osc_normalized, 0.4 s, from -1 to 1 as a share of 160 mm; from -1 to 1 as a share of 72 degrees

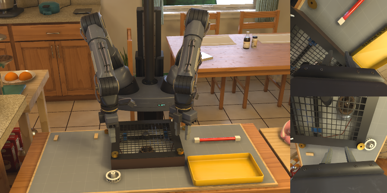R 543 -157 856, -1 0 -100, 97 25 -1, 40. L 522 132 849, 0 0 -100, 70 71 0, 40. Base. Camera 1688 1 1592, -90 -2 -44, -1 100 -2

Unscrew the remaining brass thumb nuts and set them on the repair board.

[0.248, 0.062, 0.014, -0.003, 0.001, -0.539, 0.27, 0.237, -0.044, 0.035, 0.001, 0.004, -0.683, 0.27, 0.000, 0.000, 0.000]
